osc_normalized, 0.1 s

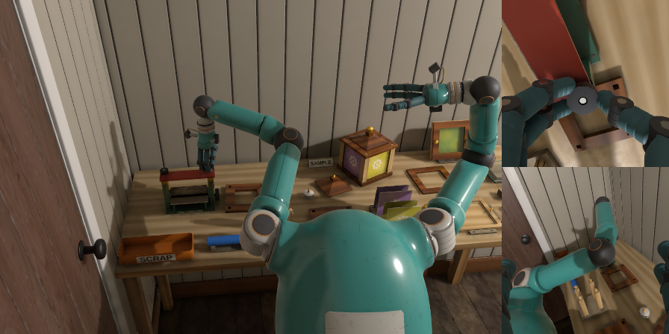R 312 -122 1294, 22 96 -19, 96 -25 -16, 126, tips 0 -75 146, 12 74 147, -12 74 147. L 517 406 944, 1 1 -100, 94 -35 1, 19, tips 0 18 145, 12 -17 146, -12 -19 146. Base. Camera -812 234 1878, 81 2 -58, 0 -100 -3

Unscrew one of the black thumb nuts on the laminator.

[0.000, 0.000, 0.000, 0.000, 0.000, 0.000, -1.00, 0.000, 0.000, 0.000, 0.000, 0.000, 0.000, 0.000, 0.000, 0.000, -0.001, 0.004, 0.000, -0.003, -0.002, 0.342, 0.94, 0.000, 0.000, 0.000, 0.000, 0.000, 0.000, 0.000, 0.000, 0.000, 0.000, 0.000, 0.000]
